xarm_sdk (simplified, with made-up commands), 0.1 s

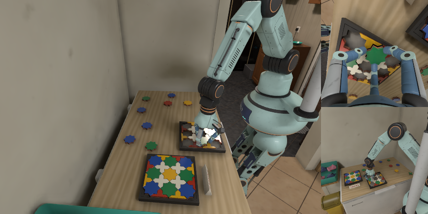R 380 307 53, 0 0 -100, 100 -2 0, 46, tips 0 -30 147, 27 16 146, -28 15 146. Base. Camera 517 914 591, 7 -85 -52, -100 -8 -1
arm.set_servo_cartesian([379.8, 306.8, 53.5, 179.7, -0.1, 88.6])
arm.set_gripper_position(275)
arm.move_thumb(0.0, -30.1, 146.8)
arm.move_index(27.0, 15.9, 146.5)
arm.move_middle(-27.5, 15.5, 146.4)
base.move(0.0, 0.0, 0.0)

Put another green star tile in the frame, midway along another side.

arm.set_servo_cartesian([380.0, 306.8, 51.3, 179.9, 0.0, 88.7])
arm.set_gripper_position(184)
arm.move_thumb(0.0, -24.6, 144.6)
arm.move_index(21.8, 11.2, 144.5)
arm.move_middle(-22.9, 12.0, 145.1)
base.move(0.0, 0.1, 0.0)
